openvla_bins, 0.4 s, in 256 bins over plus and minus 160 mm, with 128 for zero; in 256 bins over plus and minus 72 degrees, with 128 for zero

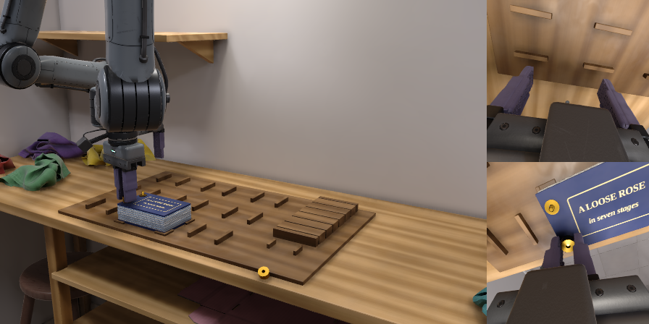R -267 75 1161, 0 96 27, 72 18 -67, 19. L -267 -12 1399, 0 96 27, -54 23 -81, 94. Base. Camera 452, 0 -96 -27

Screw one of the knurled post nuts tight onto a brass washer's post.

128 128 128 128 205 149 30 128 128 128 128 128 128 255 128 128 128
